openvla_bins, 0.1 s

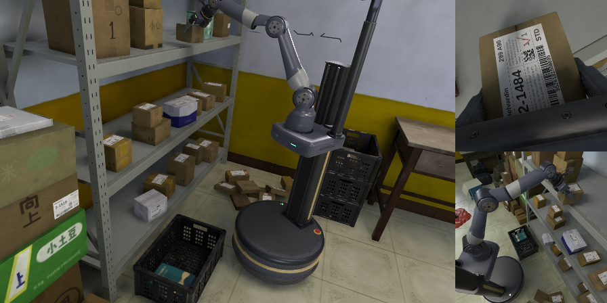R -202 -674 1619, -66 37 65, 57 -31 76, 101. Camera 1517, 12 -88 -45

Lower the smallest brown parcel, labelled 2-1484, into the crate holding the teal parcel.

144 132 123 130 127 127 230
